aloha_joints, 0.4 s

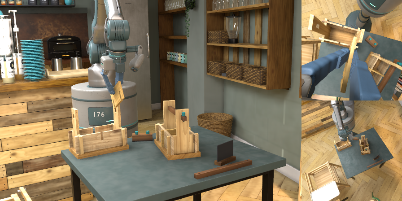R joints -12 27 109 -2 59 -9, 469 85 248, -25 -9 -97, -38 93 2, 8. Torso joints 259. Base. Camera 1854 153 481, -98 5 -19, 6 100 -3
[-0.209, 0.469, 1.900, -0.037, 1.033, -0.158, 0.09, 0.259, 0.000, 0.000, 0.000]

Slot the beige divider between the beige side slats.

[-0.161, 0.619, 1.850, -0.150, 1.229, -0.180, 0.00, 0.259, 0.000, 0.000, 0.000]
